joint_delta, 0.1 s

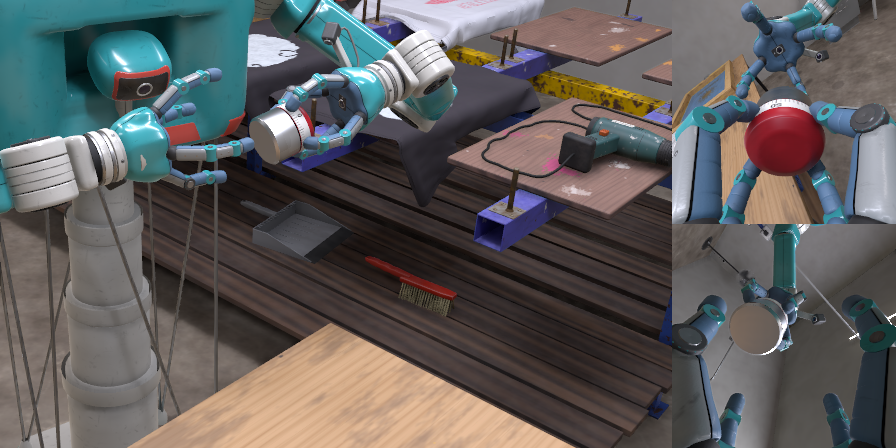R joints 40 48 -39 116 136 -32 -66, 398 -36 258, 1 100 7, 0 -7 100, 115, tips 0 -65 124, 65 0 124, 0 63 124, -63 0 124. L joints 40 43 -24 113 -71 57 -116, 419 68 246, 0 -97 -25, -97 -6 22, 54, tips 0 35 122, 34 0 123, 0 -33 123, -33 0 123. Torso joints 467. Camera 1265 -572 654, -68 58 -45, 62 78 7

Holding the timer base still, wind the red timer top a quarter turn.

R468528537501536461473511t500492499i507500499m500510499r490500499 L568516457452473548526485t500474490i457500475m500542475r542500475 T499
